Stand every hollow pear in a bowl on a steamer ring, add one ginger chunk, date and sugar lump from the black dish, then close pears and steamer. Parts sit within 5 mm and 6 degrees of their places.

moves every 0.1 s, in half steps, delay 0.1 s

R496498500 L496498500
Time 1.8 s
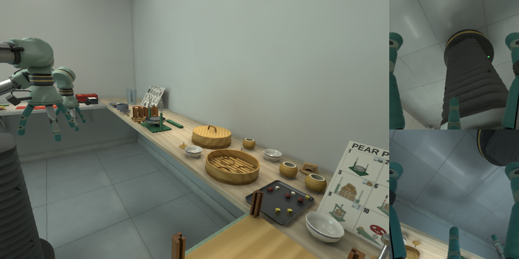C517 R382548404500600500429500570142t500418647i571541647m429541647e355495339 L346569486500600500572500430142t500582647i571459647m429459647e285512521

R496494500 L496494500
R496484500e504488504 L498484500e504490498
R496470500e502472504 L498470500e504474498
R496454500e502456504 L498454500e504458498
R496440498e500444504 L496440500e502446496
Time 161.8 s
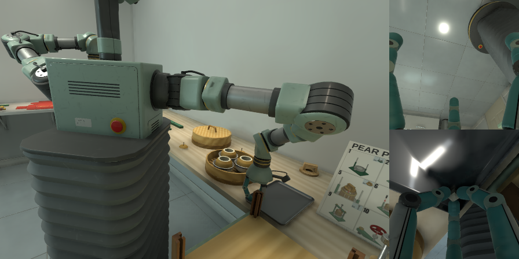C517 R565609405500600500419500441011t500485646i512506647m488507647e567509348 L377528502500600500599500484142t500582647i571459647m429459647e316480469

R498420502500502500500
R496404510500506500500
R492396536500514500500
R485396567500526500500
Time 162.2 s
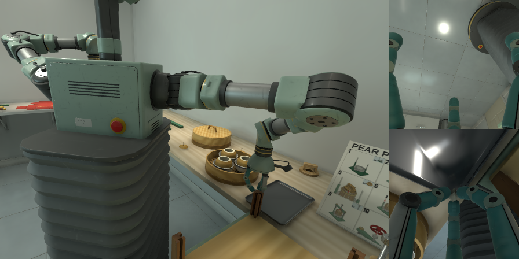C517 R564596407500600500417500444011t500485646i512506647m488507647e564504345 L377528502500600500599500484142t500582647i571459647m429459647e316480469

R480410599500538500500e543512562
R477428621500546500500e560528593
R476452633500550500500e567538617
R474470637500552500500
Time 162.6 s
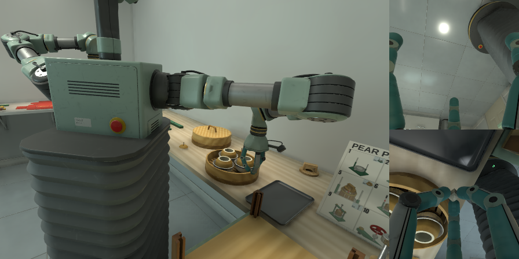C517 R561584424500600500407500463011t500485646i512506647m488507647e572506357 L377528502500600500599500484142t500582647i571459647m429459647e316480469

R474486637500554500500
R472492637502554500500
R472496637502554500500
R472496637502554500500
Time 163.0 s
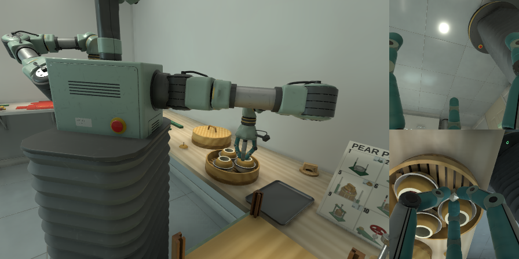C517 R558582445500600500400500491011t500485646i512506647m488507647e580511380 L377528502500600500599500484142t500582647i571459647m429459647e316480469

R472498637502554500500
R472500637502554500500
R472510637502554500500
R474522631500552500500e486514647
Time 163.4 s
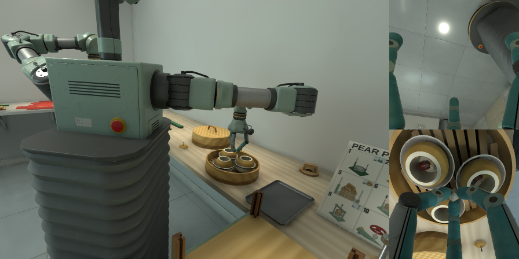C517 R554583467500600500402500520011t500485646i512506647m488507647e582514403 L377528502500600500599500484142t500582647i571459647m429459647e316480469

R477534609500544500500e481520623
R484538583500534498500e482518595
R490534548
R495526522
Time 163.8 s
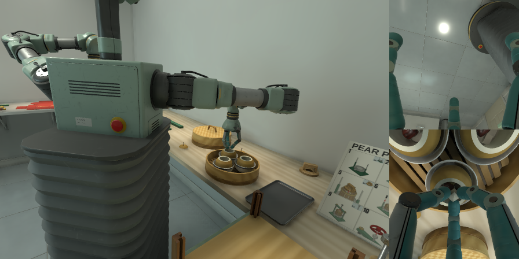C517 R551589483500600499408500540011t500485646i512506647m488507647e580516419 L377529502500600500599500484142t500582647i571459647m429459647e315480469

hold
hold
hold
hold
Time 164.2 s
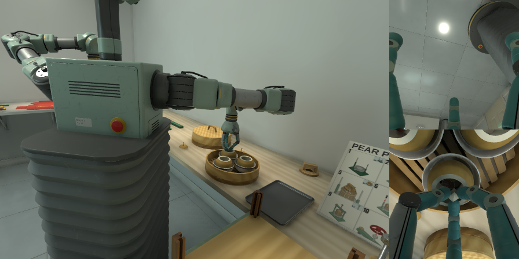C517 R551591484501600500409501541011t500485646i512506647m488507647e579517421 L377528502500600500599500484142t500582647i571459647m429459647e315480469

hold
Rt500501500i499499499m502499499
Rt500499500i499500500m501500500
Rt500498500i501501500m499501500
Rt500497500i502502500m497502500
Rt500497500i504502500m496502500
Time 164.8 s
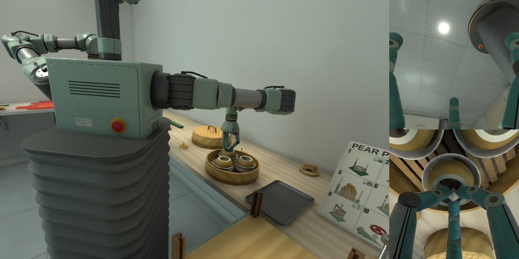C517 R551591484501600500409501541014t500484646i512507647m487507647e579517421 L377528502500600500599500484142t500582647i571459647m429459647e315480469

Ri504502500m496502500
Ri503502500
hold
hold
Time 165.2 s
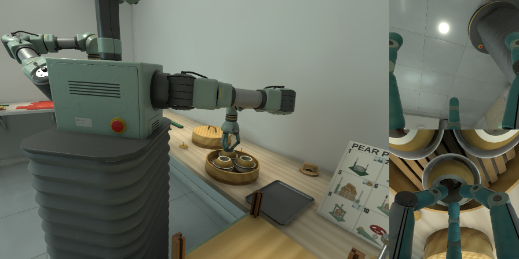C517 R551591484501600500409501541021t500481646i516509647m483509647e579517421 L377528502500600500599500484142t500582647i571459647m429459647e315480469

hold
R500486500
R504474504i499499500m501500500
R515456519t500503499i495497498m505497498
R530450535t500502500i498499500m502499500
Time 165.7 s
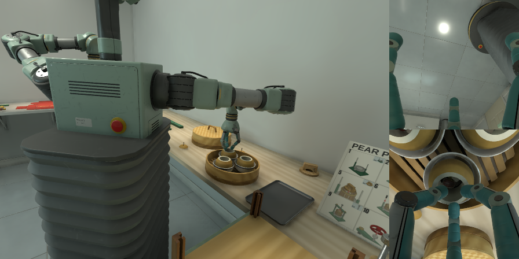C517 R552587485501600500409501541018t500483646i514508646m485508646e579516421 L377528502500600500599500484142t500582647i571459647m429459647e315480469

R549458560t500504499i495497498m505497498
R565474579t500499501i501500501m499500501
R576486595t500499501
R583496603i502501501m498501501
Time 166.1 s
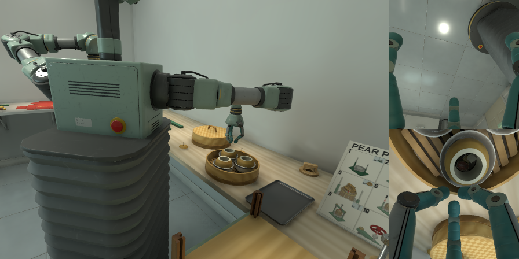C517 R560583495500600500409500541016t500483647i514508646m486508646e577515427 L377528502500600500599500484142t500582647i571459647m429459647e315480469

R587510604502500500500
R587526602
R578546593502502500500
R565560579
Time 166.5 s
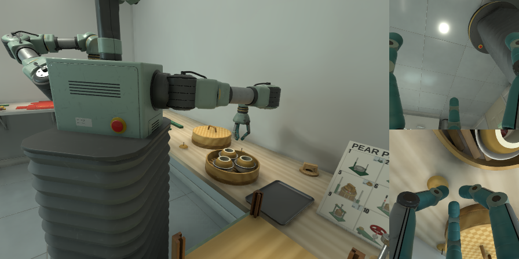C517 R575587513499600500409499542018t500483647i515508647m485508647e571517442 L377528502500600500599500484142t500582647i571459647m429459647e315480469

R546558554
R529546533
R515526515
R506512504
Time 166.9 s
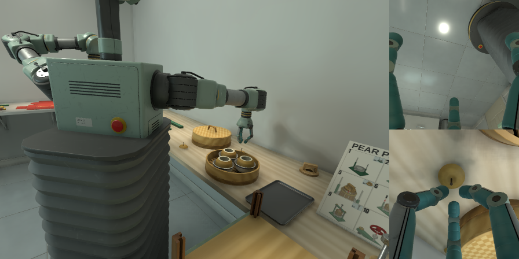C517 R580594519499600500409500542018t500483647i515508647m485508647e565522451 L377528502500600500599500484142t500582647i571459647m429459647e315480469

hold
hold
hold
R498506498
R498516498
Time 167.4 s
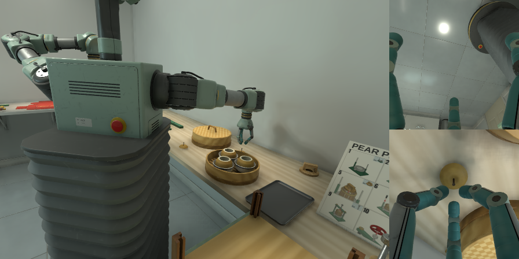C517 R581595520500600500409500542018t500483647i515508647m485508647e564522452 L377528502500600500599500484142t500582647i571459647m429459647e315480469

R498534498
R498546496
R498552496
R500546496
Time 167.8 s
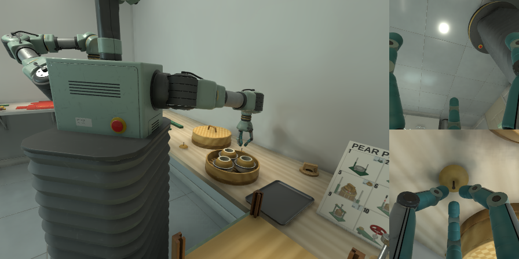C517 R581601520500600500409500542018t500483647i515508647m485508647e563526453 L377528502500600500599500484142t500582647i571459647m429459647e315480469

R500534496
R500522496
R498512496
R498504498
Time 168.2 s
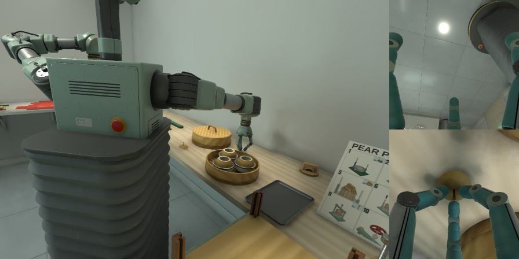C517 R581607519500600500409500542018t500483647i515508647m485508647e561529454 L377528502500600500599500484142t500582647i571459647m429459647e315480469

hold
Rt500505500i496498500m504498500
Rt500506500m505498500
Rt500506500i495498500m505498500
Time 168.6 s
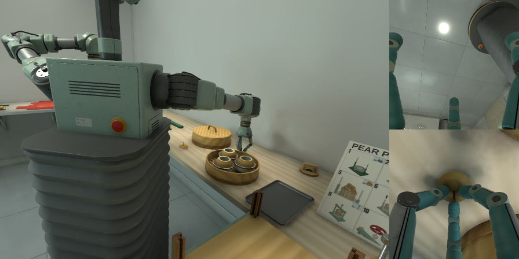C517 R581607520500600500409500542012t500487647i512507647m488507647e561529454 L377528502500600500599500484142t500582647i571459647m429459647e315480469

Rt500506500i495497500m505497500
Rt500506500i495497500m505497500
Rt500506500i495497500m505497500
Rt500502499i498499499m502499499
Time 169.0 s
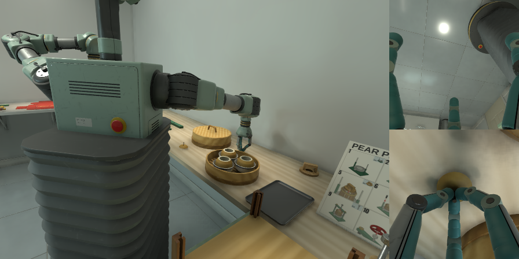C517 R581607520500600500409500542002t500492647i508505647m492505647e561529454 L377528502500600500599500484142t500582647i571459647m429459647e315480469

Rt500503498i496498497m504498497
hold
hold
Rm503498498
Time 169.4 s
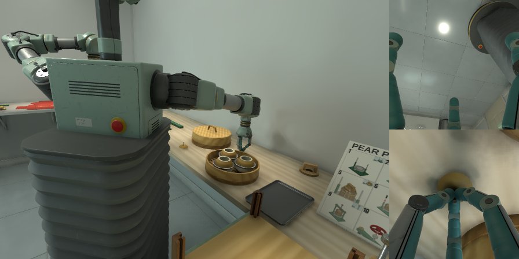C517 R581607520500600500409500542001t500493647i508505647m493505647e561529454 L377528502500600500599500484142t500582647i571459647m429459647e315480469

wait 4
R498496496
hold
hold
R498496496
hold
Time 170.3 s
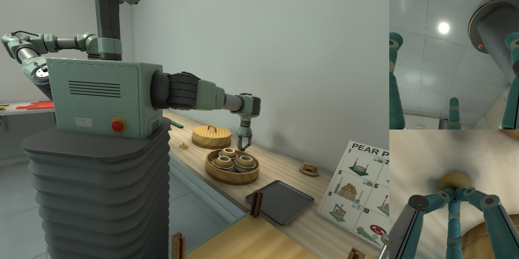C517 R581607519500600500409500542001t500493647i508505647m492505647e561529454 L377528502500600500599500484142t500582647i571459647m429459647e315480469

hold
R498484496
R498468496
R498438496
R498412494
R495386478
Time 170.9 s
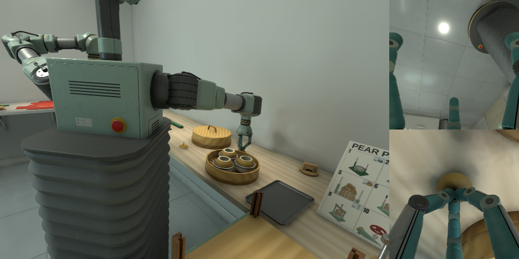C517 R580602519500600500409500542001t500493647i508505647m492505647e564525452 L377528502500600500599500484142t500582647i571459647m429459647e315480469

R492372460500502500500
R487374428500506500500
R480388401498508500500
R475420379498510500500
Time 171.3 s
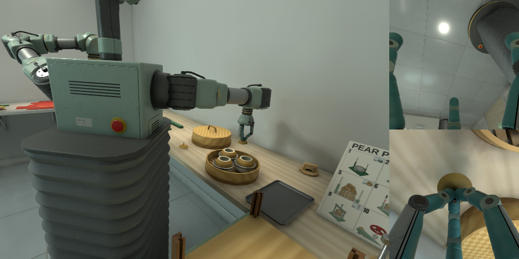C517 R579584513500600501410500543001t500493647i508505647m492504647e572514440 L377528502500600500599500484142t500582647i571459647m429459647e315480469

R472450365498510500500
R472476359498512500500
R470488359500512502500
R470494359500512502500
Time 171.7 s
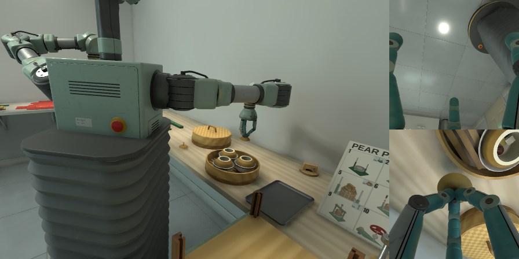C517 R575576490501600500413501549001t500493647i508505647m492504647e580512420 L377528502500600500599500484142t500582647i571459647m429459647e315480469

R470496359500512502500
R472496365498510500500
R475496377498510500500i497498498m504500498
R480496403
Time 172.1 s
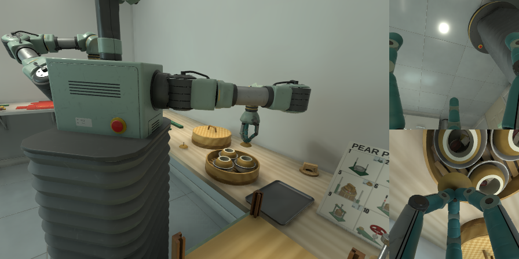C517 R571575472501600500416500554001t500493647i508504647m492504647e582512400 L377528502500600500599500484142t500582647i571459647m429459647e315480469

R485498431
R490498460
R493498482498502502500
hold
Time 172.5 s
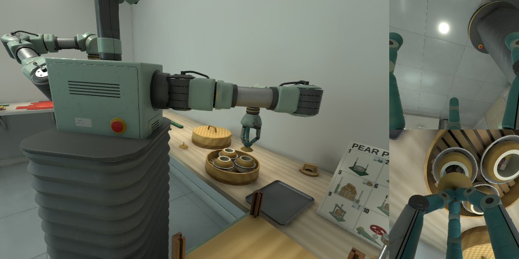C517 R569575461500600500417500556001t500493647i508504647m492505646e582511392 L377528502500600500599500484142t500582647i571459647m429459647e316480469

hold
R498498498500500500500
hold
hold
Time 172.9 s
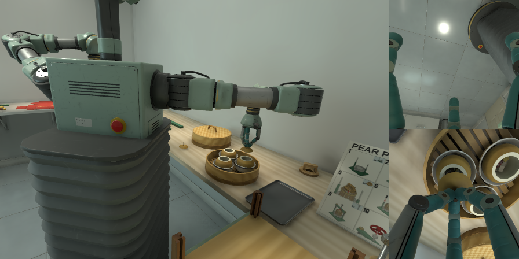C517 R569575461500600499417500556001t500493647i508504647m492505646e582511392 L377528502500600500599500484142t500582647i571459647m429459647e316480469

R500508498
R500522498
R502538498
R502548500502500500500
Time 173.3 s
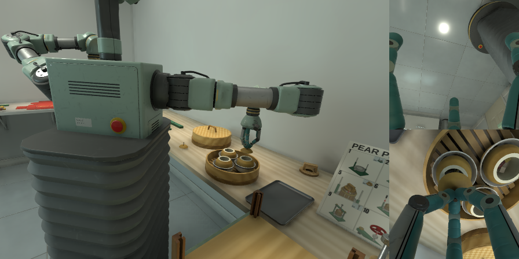C517 R569578461500600499417500556001t500493647i508504647m492505646e582512392 L377528502500600500599500484142t500582647i571459647m429459647e316480469

R502548500i496499499m503499499
R502542498
R500532498
R500520498t500501499
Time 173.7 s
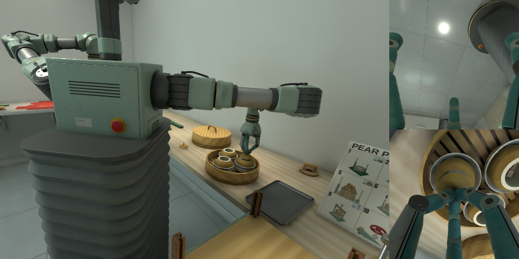C517 R570586461500600500417500556001t500493647i508505647m492505647e582513392 L377528502500600500599500484142t500582647i571459647m429459647e316480469

Ri499500499m501500499
Rt500499500i501500500m499500500
Rt500498500i502501500m498501500
R500500498t500496500i503502500m497502500
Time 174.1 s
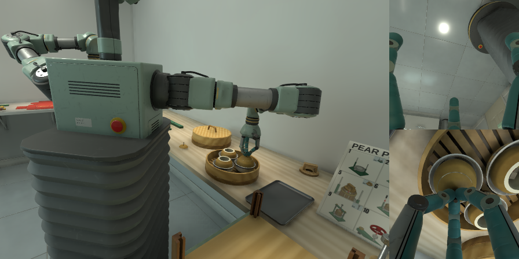C517 R570587461500600500417500556003t500492646i509505647m491505647e582513393 L377528502500600500599500484142t500582647i571459647m429459647e316480469

Rt500495500i504502500m496503500
Rt500493500i504503500m496502500
Ri503502500
hold
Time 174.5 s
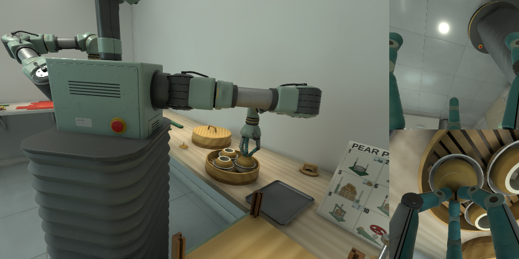C517 R570588461500600500417500556015t500485646i513508647m487508647e582513393 L377528502500600500599500484142t500582647i571459647m429459647e316480469

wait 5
R498498500
hold
hold
hold
R498488498
R498476498t500499500i501500500m499501500
R498454498
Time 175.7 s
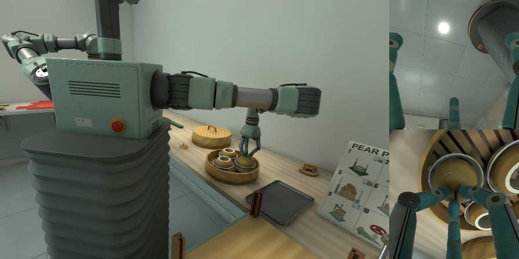C517 R570587461500600500417500556016t500484646i514508647m486508647e582513393 L377528502500600500599500484142t500582647i571459647m429459647e316480469

R498438498t500499500
R498436498
R498446498
R498466498
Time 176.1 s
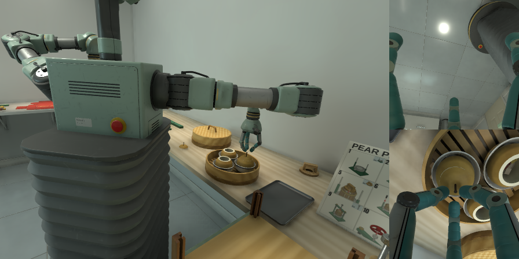C517 R570579461500600500417500556017t500483646i515508647m485509647e582512391 L377528502500600500599500484142t500582647i571459647m429459647e316480469

hold
hold
hold
R498496498
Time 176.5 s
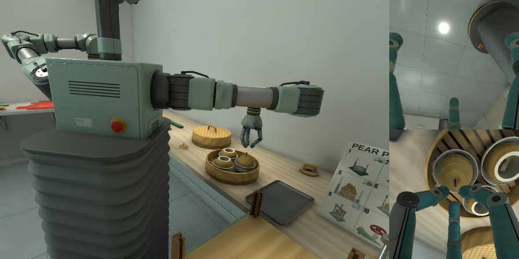C517 R570576461500600500417500556017t500483646i515508647m485509647e582511391 L377528502500600500599500484142t500582647i571459647m429459647e316480469

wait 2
B505499506
B513498516
B524497528
B533496539
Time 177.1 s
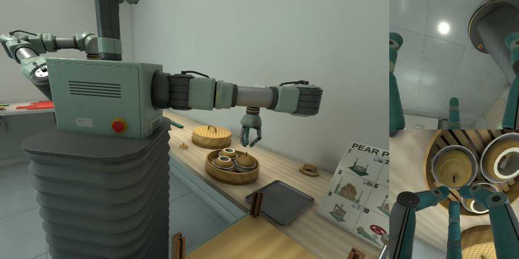C517 R568575470500600501415499553017t500483646i515508647m485509647e583511402 L374528503500600500599500488142t500582647i571459647m429459647e314480469

B542495549
B548494556
B553494562
B556494566
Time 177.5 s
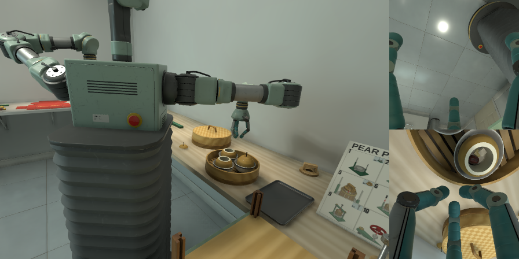C517 R562576504500600500409500541017t500483646i515508647m485509647e586511444 L365528511500600500600500502142t500582647i571459647m429459647e309480468

B557495567
B555495566
B552495562
B548495557
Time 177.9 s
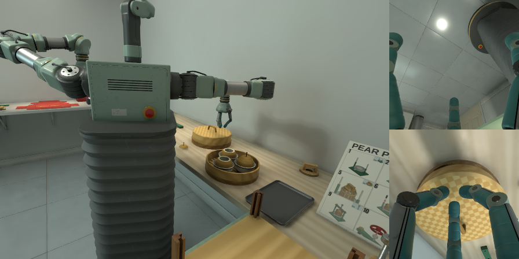C517 R544576549500600500403500523017t500483646i515508647m485509647e579511494 L349529518500600500598500521142t500582647i571459647m429459647e303480464

B542495550
B534495541
B525496530
B515498518
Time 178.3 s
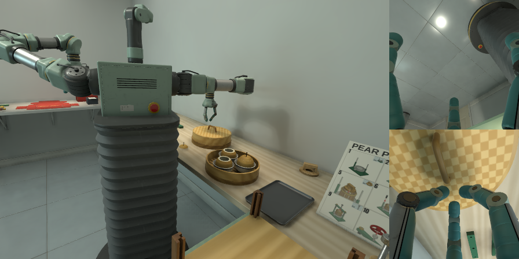C517 R527576579500600500400500509017t500483646i515508647m485509647e571511525 L338529522500600500594500534142t500582647i571459647m429459647e300480462

hold
hold
hold
hold
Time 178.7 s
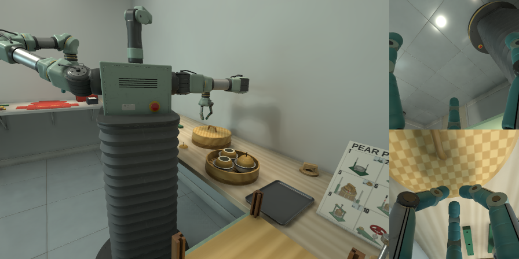C517 R524576582500600500400500507017t500483646i515508647m485509647e569511527 L336528521500600500593500536142t500582647i571459647m429459647e300480462

hold
hold
hold
hold
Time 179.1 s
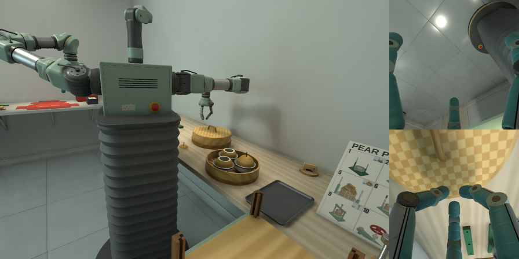C517 R524576583500600500400500507017t500483646i515508647m485509647e569511528 L336529522500600500593500536142t500582647i571459647m429459647e300480462

hold
R512496499500504500500
R526498507502510500500
R555498520502522500500
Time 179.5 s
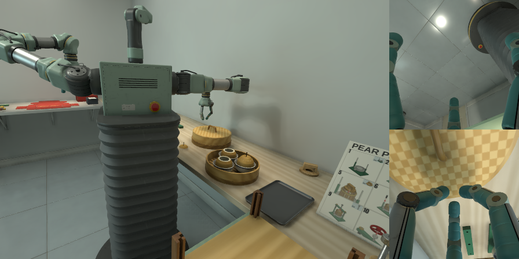C517 R525576582500600500400500508017t500483646i515508647m485509647e569511527 L336528521500600500593500536142t500582647i571459647m429459647e300480462

R583498528502532498500
R610500537504540498500
R626504541504546498500 L500498498
R634514544504550498500
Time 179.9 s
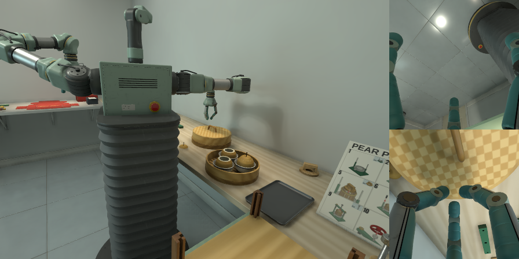C517 R537576587500600501403500525017t500483646i515508647m485509647e571511524 L336528521500600500593500536142t500582647i571459647m429459647e300480462

R636526544504552496500
R636542544504552496500
R630554542504550496500
R616558537504542496500
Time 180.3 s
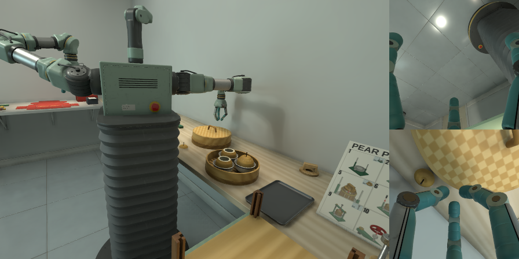C517 R559581595502600502414501550017t500483646i515508647m485509647e570511525 L336528522500600500593500536142t500582647i571459647m429459647e300480462

R593554530504534496500
R563540519504524496500
R534526511
R514514501
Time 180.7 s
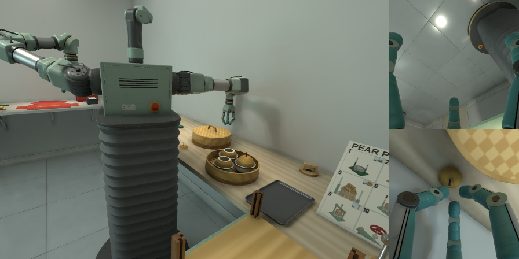C517 R573590600504600503425501566017t500483646i515508647m485509647e568513529 L336528522500600500593500536142t500582647i571459647m429459647e300480462

hold
R500498498
hold
hold
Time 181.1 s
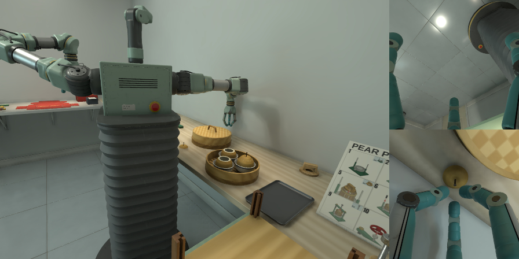C517 R574591600505600503425501566017t500483646i515508647m485509647e568513529 L336528522500600500593500536142t500582647i571459647m429459647e300480462

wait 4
R498496498
hold
hold
R498508500
R500522504
R500546508
R503564512
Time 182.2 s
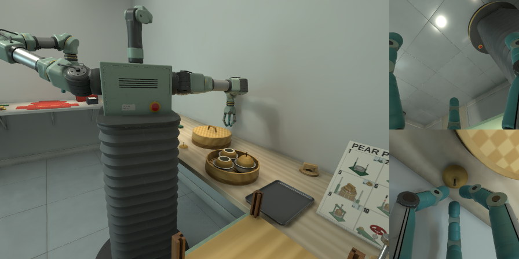C517 R574593600505600503425501566017t500483646i515508647m485509647e567514531 L336528522500600500593500536142t500582647i571459647m429459647e300480462

R502570510
R502564506500500500500
R500548502
R498530498
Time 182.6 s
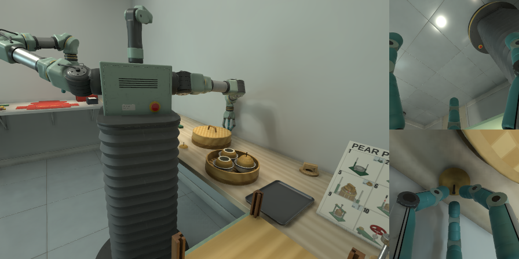C517 R575605602504600503425501566017t500483646i515508647m485509647e565518536 L336528522500600500593500536142t500582647i571459647m429459647e300480462

R500514498
hold
R500500498
Rt500504501i496497500m504498500
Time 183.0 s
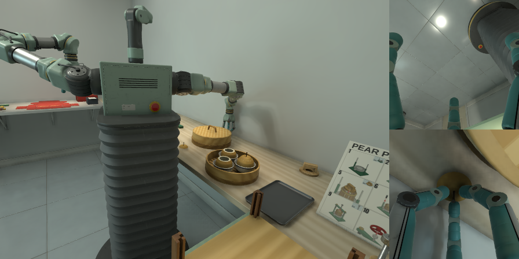C517 R575607602504600503425501566017t500483646i515508647m485509647e564519536 L336528522500600500593500536142t500582647i571459647m429459647e300480462

Ri495497500m504497500
Rt500505500i495497500m505497500
Rt500506499i494497499m505497499
Rt500506500i494497500m505497500
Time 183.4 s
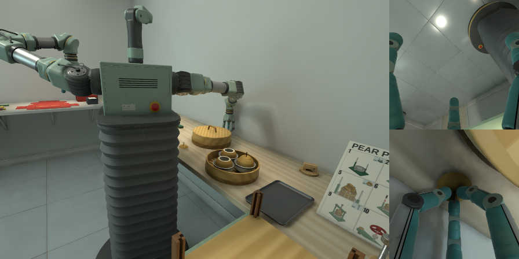C517 R575607603504600503425501566007t500488647i510505647m490506647e564519536 L336528522500600500593500536142t500582647i571459647m429459647e300480462

Rt500505500i495497500m505497500
Rt500501499i498499499m501499499
Rt500502498i496498497m503498497
hold
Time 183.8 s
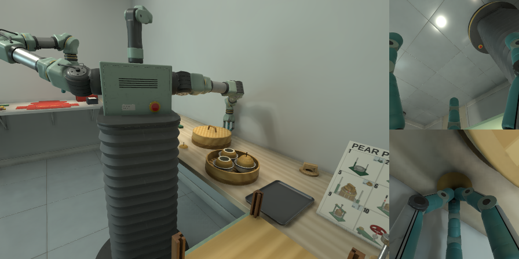C517 R575607602504600503425501566001t500491647i507504648m492505647e564519536 L336528522500600500593500536142t500582647i571459647m429459647e300480462

Ri497498498
hold
hold
R498484496
